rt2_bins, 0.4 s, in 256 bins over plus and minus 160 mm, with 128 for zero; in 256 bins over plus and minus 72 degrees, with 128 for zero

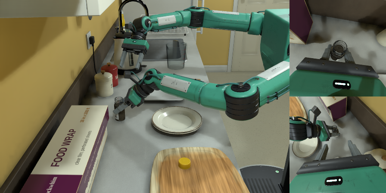R 783 97 193, 26 67 -70, 94 -35 1, 68. L 826 234 53, 77 -4 -64, -5 -100 0, 41. Camera 630 1330 642, 7 -90 -44, -100 -6 -3

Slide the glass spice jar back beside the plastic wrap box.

0 128 128 128 128 128 128 98 144 135 136 128 128 135 252
